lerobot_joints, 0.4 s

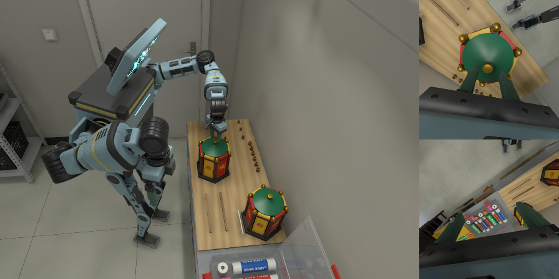R joints 165 52 -132 75 -58 115 -165, 379 -453 593, 0 0 -100, 0 100 0, 110. L joints 114 26 -106 99 103 -79 122, 436 94 281, 0 0 -100, -78 63 0, 44. Torso joints 517. Base. Camera 605 -877 1273, -14 68 -72, 97 24 4
{"right_j1.pos": 164.5, "right_j2.pos": 51.7, "right_j3.pos": -131.8, "right_j4.pos": 74.7, "right_j5.pos": -58.3, "right_j6.pos": 115.0, "right_j7.pos": -164.7, "right_grip.pos": 100, "left_j1.pos": 113.6, "left_j2.pos": 25.6, "left_j3.pos": -105.8, "left_j4.pos": 99.3, "left_j5.pos": 103.2, "left_j6.pos": -79.4, "left_j7.pos": 121.5, "left_grip.pos": 40, "t1.pos": 517.4, "forward.pos": 0.0, "left.pos": 0.0, "turn_left.pos": 0.0}

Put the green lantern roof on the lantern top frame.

{"right_j1.pos": 164.3, "right_j2.pos": 51.7, "right_j3.pos": -131.9, "right_j4.pos": 74.7, "right_j5.pos": -58.3, "right_j6.pos": 114.9, "right_j7.pos": -164.8, "right_grip.pos": 100, "left_j1.pos": 119.4, "left_j2.pos": 36.9, "left_j3.pos": -104.6, "left_j4.pos": 111.9, "left_j5.pos": 106.1, "left_j6.pos": -82.8, "left_j7.pos": 122.8, "left_grip.pos": 40, "t1.pos": 517.9, "forward.pos": 0.0, "left.pos": -0.1, "turn_left.pos": 0.0}
